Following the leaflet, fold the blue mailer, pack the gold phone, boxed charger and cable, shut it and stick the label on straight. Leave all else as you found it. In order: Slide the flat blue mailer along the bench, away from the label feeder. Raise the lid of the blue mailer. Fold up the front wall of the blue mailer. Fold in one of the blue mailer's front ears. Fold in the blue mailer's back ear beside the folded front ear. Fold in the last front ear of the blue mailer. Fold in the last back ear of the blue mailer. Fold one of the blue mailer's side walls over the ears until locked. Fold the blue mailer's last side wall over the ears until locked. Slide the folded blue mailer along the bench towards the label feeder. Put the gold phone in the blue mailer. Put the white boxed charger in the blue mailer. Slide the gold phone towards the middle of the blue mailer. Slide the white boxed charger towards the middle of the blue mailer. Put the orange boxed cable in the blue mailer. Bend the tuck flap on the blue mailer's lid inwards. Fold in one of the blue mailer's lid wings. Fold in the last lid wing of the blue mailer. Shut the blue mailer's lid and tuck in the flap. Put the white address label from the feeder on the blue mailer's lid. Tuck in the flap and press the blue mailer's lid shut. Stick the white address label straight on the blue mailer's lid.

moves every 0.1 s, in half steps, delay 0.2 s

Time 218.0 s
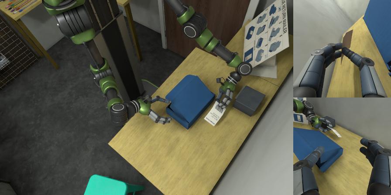C559 R497719362591540492498485401087t500447645i512551647m488552647e413719424 L566749379455505411447579531000t500507644i512494646m488495646e540690468

R508498538494504508500 L495498504
R520498572486508515500 L492498506
R527496603480510520500 L489498509
R529494617477512522500 L488496510
R530494622475512524500 L489496509
R533496619478512524500 L489498509
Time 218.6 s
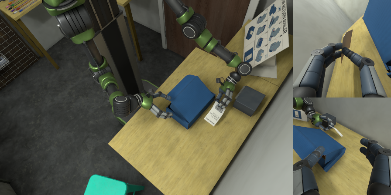C559 R501719372587547486496478402087t500447645i512551647m488552647e407718433 L566749379455505411447579531000t500507644i512494646m488495646e538693470

R541504612481514524500
R550514605484516524500
R559522600485516523500
R565528597487516524500
R570532598487516524500
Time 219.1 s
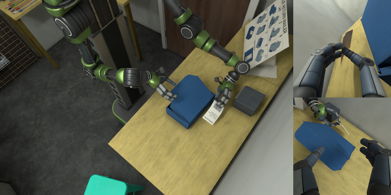C559 R509720394576558470491464407087t500447645i512551647m488552647e397717433 L565749380455505411447579531000t500507644i512494646m488495646e536695471

R567534593488516523500
R553534568489516518500
R532532538488514510500
R517530514484514506500
R510526502483514504500
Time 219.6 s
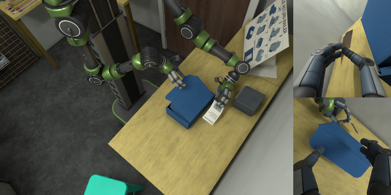C559 R521727410562566457487454412087t500447645i512551647m488552647e406719425 L565749380455505411447579531000t500507644i512494646m488495646e536695471

R510524494484514503500
R515524487
R520524477502498499500
R525524471514488498500
R525522465527480495500
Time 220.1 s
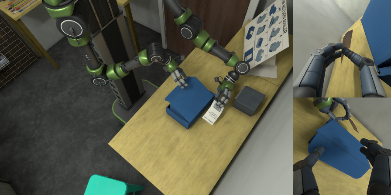C559 R524733409556563446481446418088t500447645i512551647m488552647e409719424 L564749381455505411447579531000t500507644i512494646m488495646e536695471

R527520464537476494500
R522522468542476493500t500502501
R516526476539480493500t500503501
R510520484529488494500t500505501
hold
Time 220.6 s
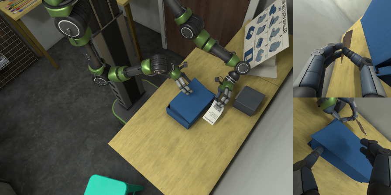C559 R528737404563571469494465407091t500443645i512551647m488552647e412719424 L565749380454504411448580531000t500507644i512494646m488495646e537694470

Rt500507502
Rt500508502
Rt500509502
Rt500510502
R503498497496506498500t500511501
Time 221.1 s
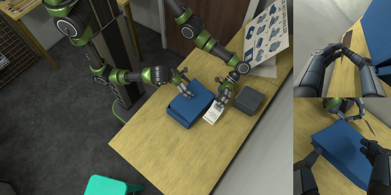C559 R529739403566573480498475403092t500443645i512551647m488552647e413719424 L565749380454504412448580531000t500507644i512494646m488495646e537694470

R495484507490508498500t500511501 Lt500494498i500509496
R487468519486510499500t500512501
R477454528482512500500t500511501
R469450537479512500500t500509501
R461454544480510501500t500505500
R455464549482510500500t500496500
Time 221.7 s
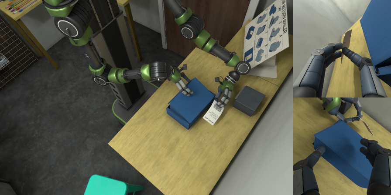C559 R527735406565571472494469405082t500453646i512551647m488552647e410719425 L565749380454504411448579531000t500508645i512494646m488495646e536695471

R454484550483510501500t500493499
R455500546483510501500t500493499
R468506533
R480506520493504501500t500498500
hold
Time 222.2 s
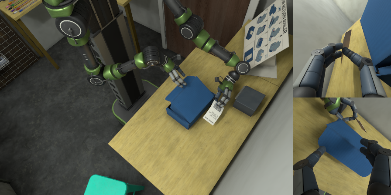C559 R519730415562568459488457411086t500448645i512551647m488552647e402718424 L565749381454505411447579531000t500508645i512495646m488495646e536695471

hold
hold
hold
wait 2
R497498500
hold
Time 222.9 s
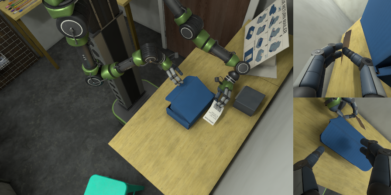C559 R517731416561567457487455412087t500447646i512551647m488552647e401718424 L565749381455505411447579531000t500508645i512495646m488495646e536695471

hold
R502498499494490500500
R506500498490480498500
R509502495487474498500
R512502495486470499500
R512502495486470499500
R512502495486468499500
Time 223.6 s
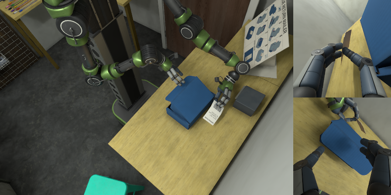C559 R519731415566564461497450413087t500447646i512551647m488552647e401718425 L565749381455505411447579531000t500508645i512495646m488495646e536695471

R512502495486468499500
R512502495486470499500
R507500496489478499500
hold
hold
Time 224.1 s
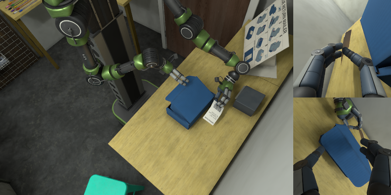C559 R522732415574560469514442419087t500447646i512551647m488552647e402718425 L565749380455505411447579531000t500508645i512495646m488495646e536695471

hold
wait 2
R500504500500498500500
R500508500
R502510499500496500500
R503510497500494500500
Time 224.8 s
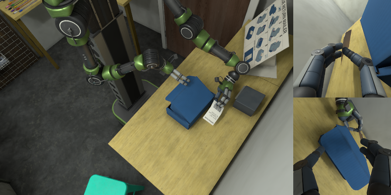C559 R522732414575560471516441421087t500447646i512551647m488552647e403718425 L565749380455505411447579531000t500508645i512495646m488495646e536695471

R508508494
R512506490500494500500
R515504484
R520504477
R523504475
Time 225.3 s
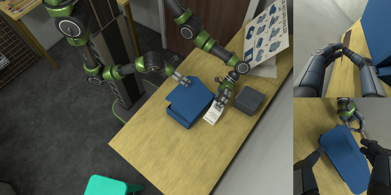C559 R524734413575560473519441421088t500447646i512551647m488552647e404719426 L565749381455505411447579531000t500508645i512495646m488495646e536695471

R526504475502500499500
R526504475503500500500
R525504474 Lt500493497i500507497
R525506474504498502500
R525504474
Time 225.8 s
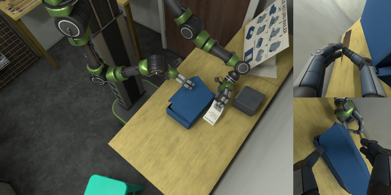C559 R528735409576560475520442421088t500446645i512551647m488552647e410719425 L565749381455505411447579531000t500508645i512494646m488495646e536695471

R517504480503498500500t500502500
hold
Rt500503500
hold
Rt500503501
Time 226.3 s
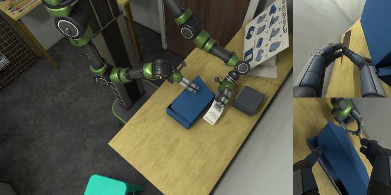C559 R532736405575562477521444420089t500445645i512551647m488552647e414719424 L565749380455505411447579531000t500508645i512494646m488495646e536695471

Rt500503501
R499500498500502500500t500504501
R497502497508508501500
R498504494515514503500
R495508491522520505500t500503500
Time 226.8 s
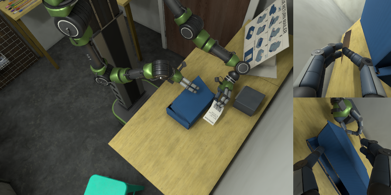C559 R532736405575562477520445419088t500447646i512551647m488552647e414719424 L565749381454505411447579531000t500508645i512494646m488495646e536695471

R495508491525524505500
R492510491527526504500t500503500
R491508492528526502500
R489508493527526501500
R489510496524526500500
